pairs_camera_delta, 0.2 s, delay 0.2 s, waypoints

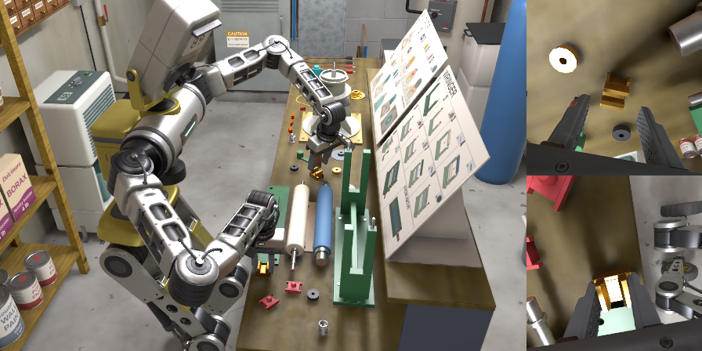R 1 241 1294, 3 83 56, -99 -3 10, 28. L 178 -39 1618, -13 68 72, -79 37 -49, 52. Base. Camera 949, -3 -82 -57

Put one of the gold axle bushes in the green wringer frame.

R: position x=+0 y=-8 z=-8 rotation rx=+0.1 ry=-2.2 rz=-1.5 grip=-4 | L: position x=+0 y=+0 z=+0 | base forward=+0 left=+0 turn_left=+0.0
